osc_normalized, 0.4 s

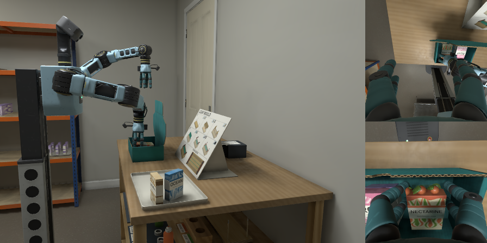R 418 67 49, -6 0 -100, 5 100 0, 64, tips 19 -39 131, 19 40 131, -19 42 131, -19 -41 131. L 497 215 390, 0 0 -100, 0 -100 0, 112, tips 19 66 131, 19 -66 131, -19 -66 131, -19 66 131. Base. Camera 181 -1482 414, 31 94 -14, 95 -31 1

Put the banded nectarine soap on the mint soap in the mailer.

[0.000, 0.000, 0.000, 0.000, 0.000, 0.000, -0.58, 0.000, -0.128, -0.001, 0.000, 0.134, 0.000, 0.000, 0.124, -0.001, 0.000, -0.132, -0.001, 0.000, 0.000, 0.000, 0.000, 0.000, 0.000, -1.00, 0.000, 0.000, 0.000, 0.000, 0.000, 0.000, 0.000, 0.000, 0.000, 0.000, 0.000, 0.000, 0.000, 0.000, 0.000]
